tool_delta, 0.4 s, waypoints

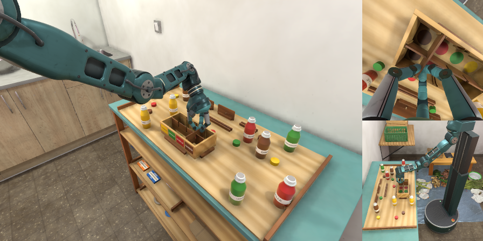R 61 493 651, 5 100 -6, -64 8 76, 0, tips 0 -12 152, 6 3 152, -6 3 152. Base. Camera 577, -2 57 82, 100 4 0

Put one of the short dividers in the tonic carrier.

R500501513500500500505t500516491i481489487m518490487 B500500500
